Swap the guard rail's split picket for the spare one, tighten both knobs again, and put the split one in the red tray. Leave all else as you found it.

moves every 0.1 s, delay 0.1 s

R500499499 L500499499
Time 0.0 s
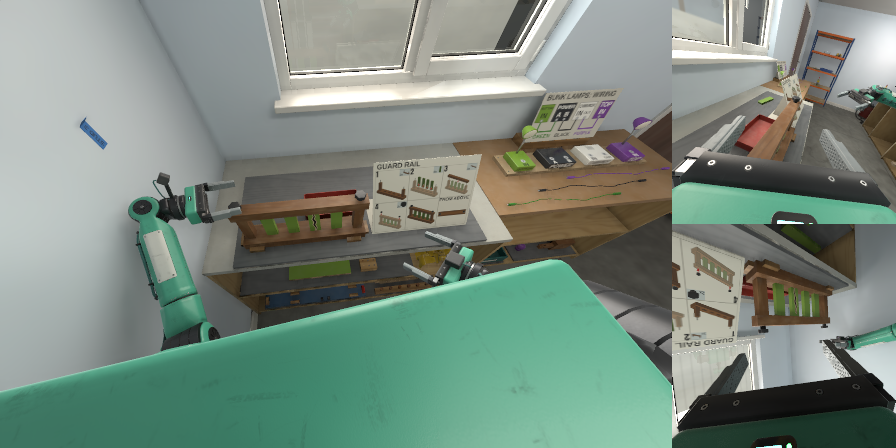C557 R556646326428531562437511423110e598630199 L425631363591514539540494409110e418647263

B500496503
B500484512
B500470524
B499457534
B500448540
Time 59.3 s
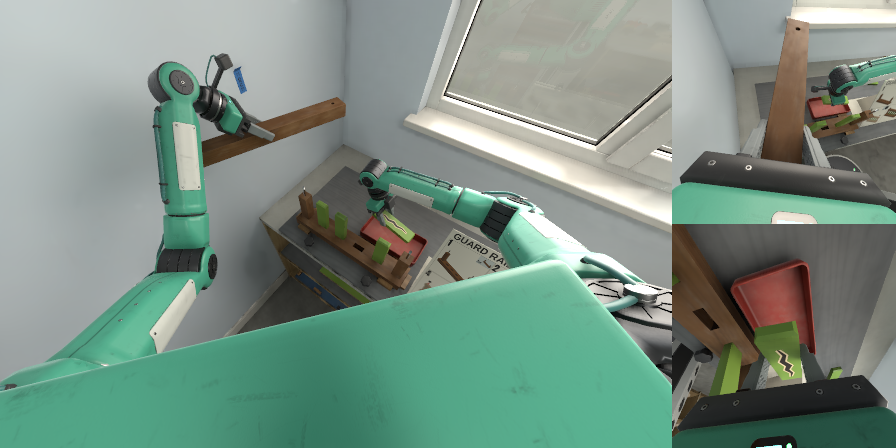C557 R551681372537590479565491576044e602611326 L452596391560571538553500415048e417619300

R513534494486496493500
R504519496493497496500
R500505498498499499500
hold
hold
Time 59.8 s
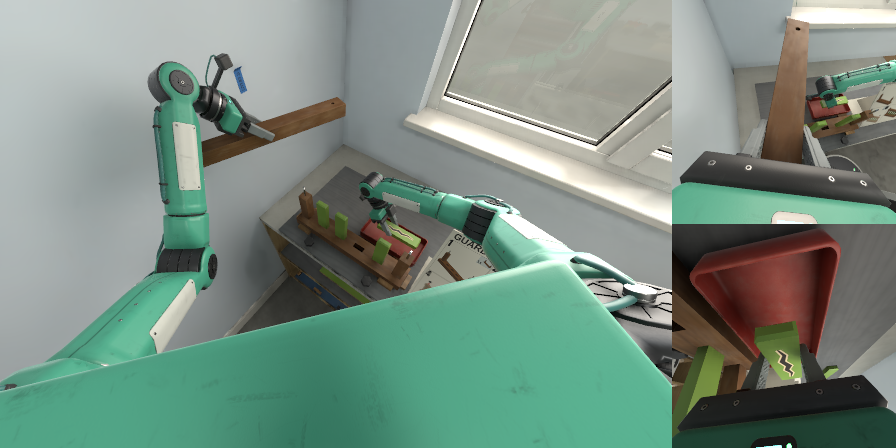C557 R556693370546582465560500580044e593615327 L452596391560571538553500415048e418619300

hold
hold
hold
R498498499
hold
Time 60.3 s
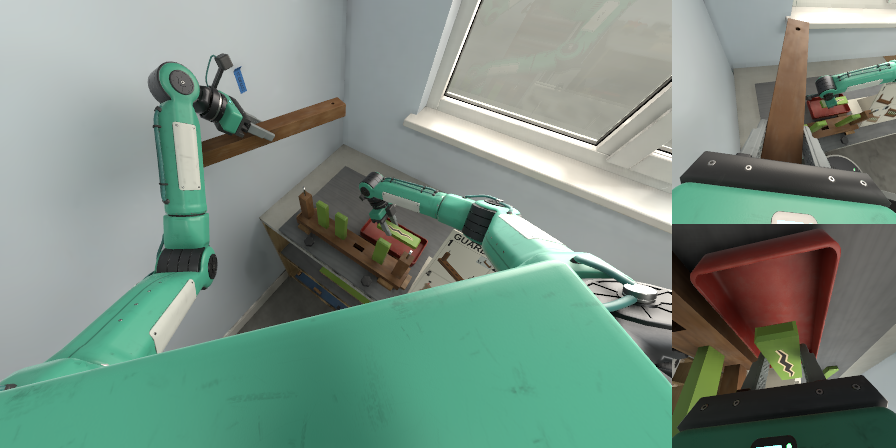C557 R556693370546582465560500580044e593615327 L452597391560571538553500415048e418619300

hold
hold
R497509498501498500500e491501503
R494520498501496500500
R495522498
R498520498
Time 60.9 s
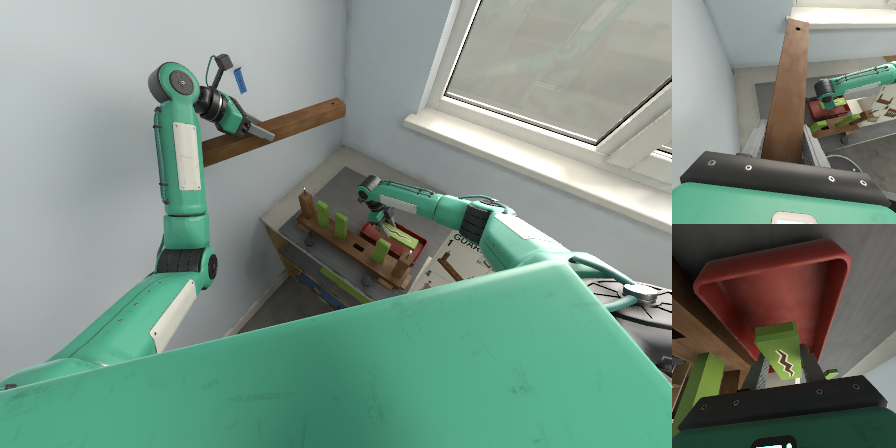C557 R555698370547582467558500582044e590616327 L452597391560571538553500415048e417619300

R500515499
R499510499
R499505499
R500501499500499500515
R500498499
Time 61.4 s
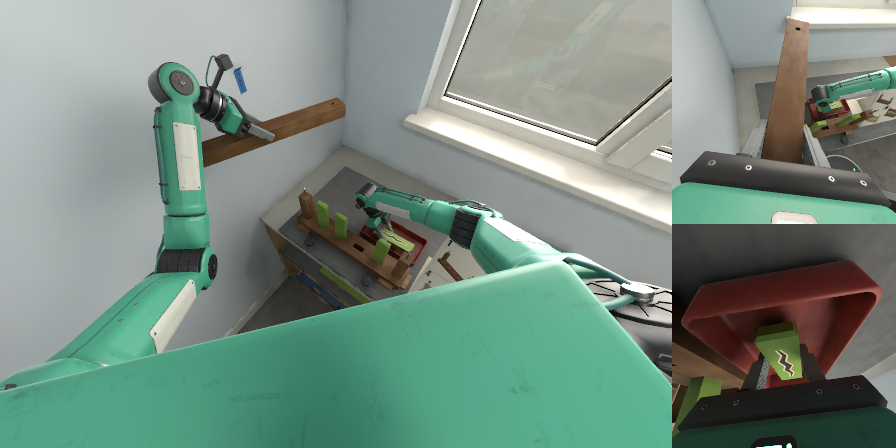C557 R554706370547582468557500582044e586619326 L452597391560571538553500415048e418619300

R500496498501500500500
hold
hold
R500499499
hold
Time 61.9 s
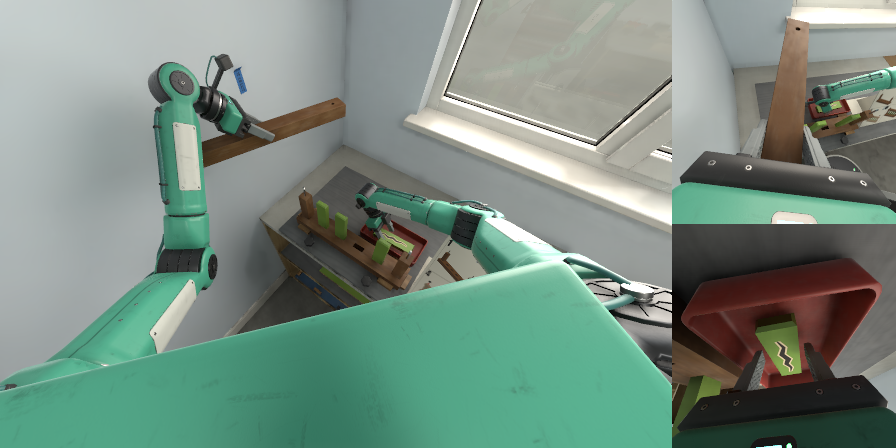C557 R554705370547583468557500582059e587619326 L452597391560571538553500415048e418619300

hold
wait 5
R501489498
R502479498
R506471497499501500500
R515468495497503499500
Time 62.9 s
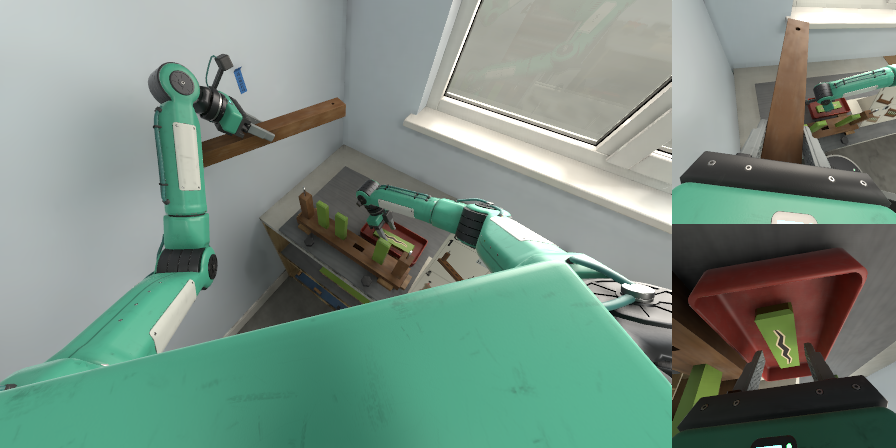C557 R555700369547583468557500582059e590617326 L452597391560571538553500415048e418619300

R532470492495505499500
R548476490494505499503
R556484488495505498500e536485491
R558488487495506497503e533485490
R557491487495506498500e529487488
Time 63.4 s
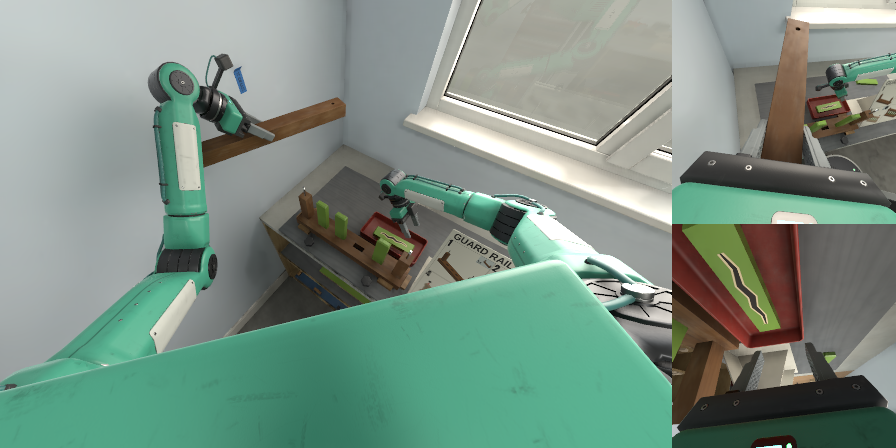C557 R577687365546578458564505577065e607610323 L452596391560571538553500415048e417619300

R557492487496505498500e528487487
R557492487496505497500
R558491487497505497505
R559491487498504497500
R557492487499503497500
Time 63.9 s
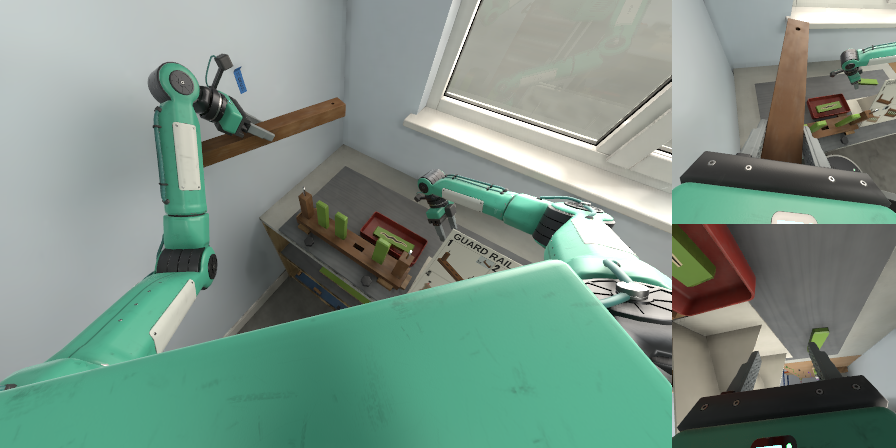C557 R609683359544573448571507570070e623602315 L452597391560571538553500415048e417619300

R556493487500502497500
R558496486501502497500
R556503485501502497500
R553510484502501497500
R541520484502500497500
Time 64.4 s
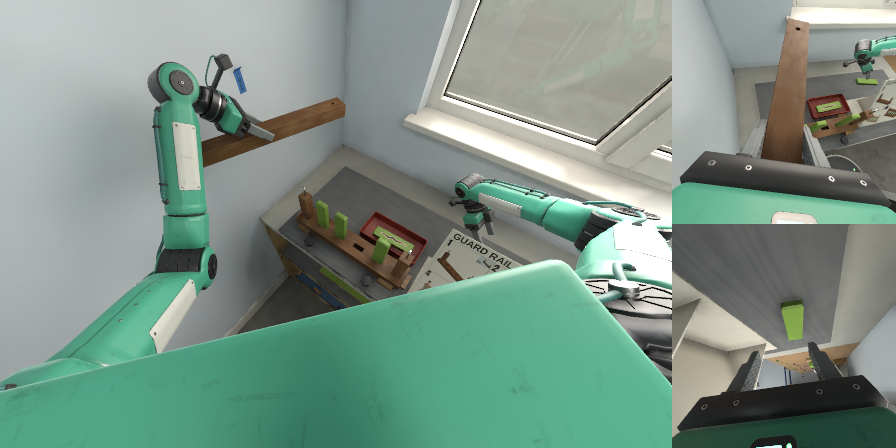C557 R637682353545571446574504567070e635595306 L452596391560571538553500415048e417619300

R527524486502500498500
R512516491
R503504497
hold
hold
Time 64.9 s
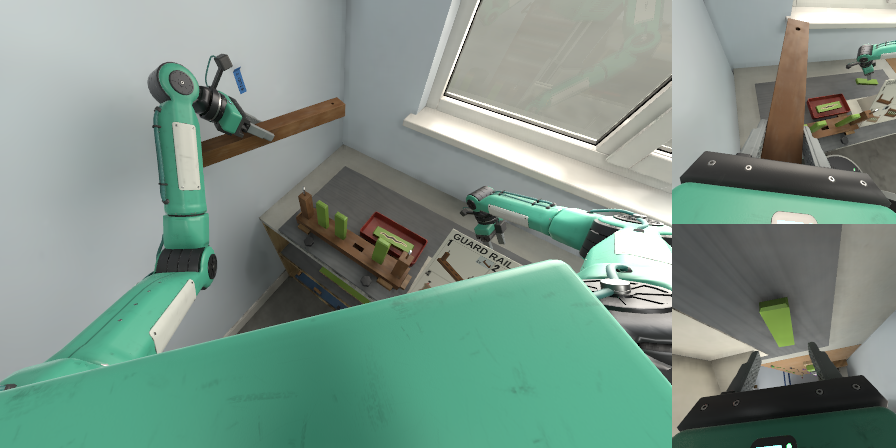C557 R651691348547571447575500567070e637596302 L452597391560571538553500415048e417619300

hold
hold
R503510493e496504503
R507521488
R508524487
R507522489
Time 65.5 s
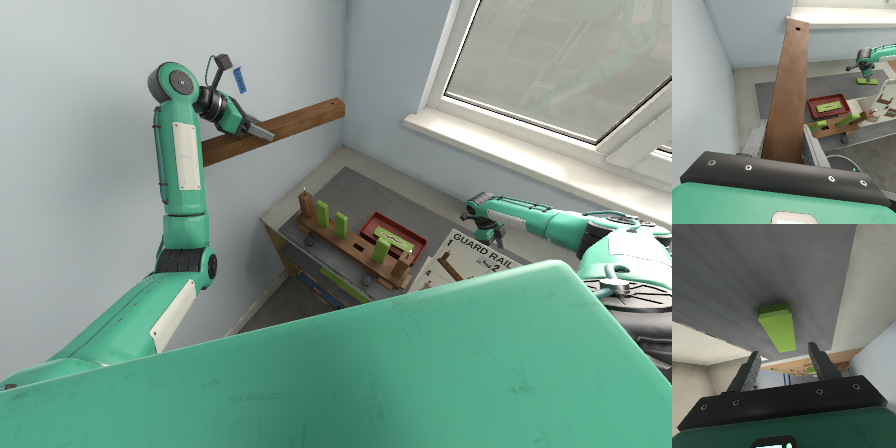C557 R653697345547571447575500567070e636597302 L452597391560571538553500415048e417619300

R504518492500499500500
R503514495
R502513496
R502512496
R501507497
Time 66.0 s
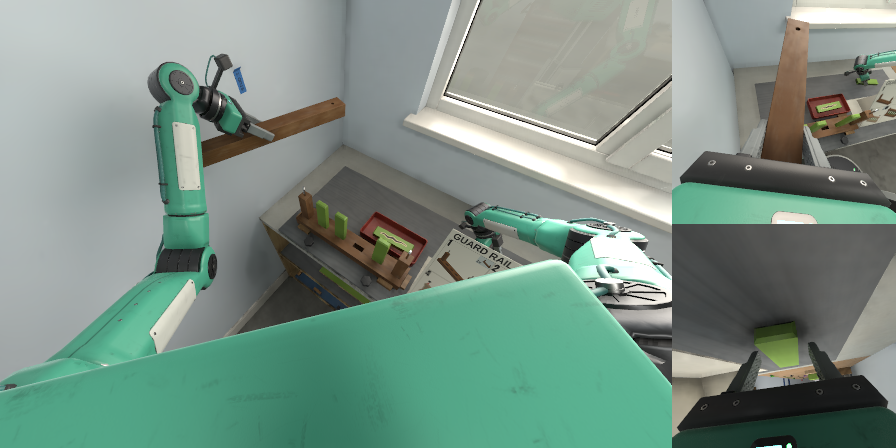C557 R655707342547571447574500567070e632603302 L452597391560571538553500415048e417619300

hold
hold
hold
R499498499500500500460
R499498499500500500460
R500498498501500500460
